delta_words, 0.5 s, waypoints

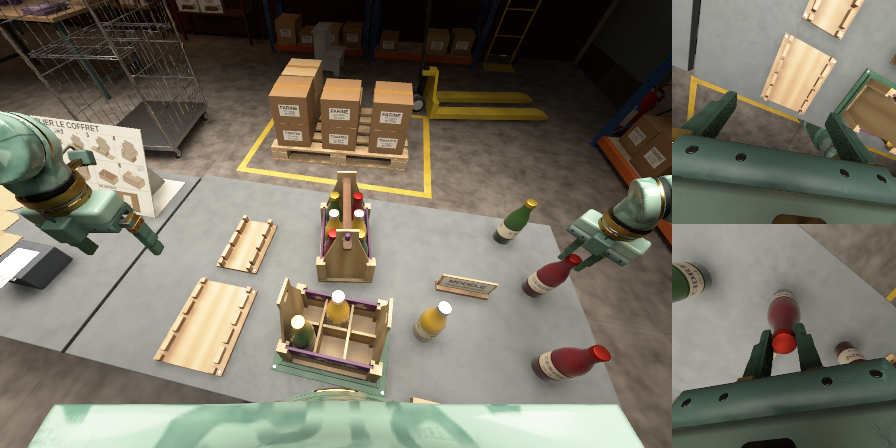R 561 529 310, 0 100 0, 55 0 -84, 27. L -381 384 251, 0 100 0, 100 0 0, 110. Base. Head 0 52. Camera 693, 0 78 62, 100 0 0

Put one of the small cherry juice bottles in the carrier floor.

R left 33 up 56 near 5 close 10 L right 0
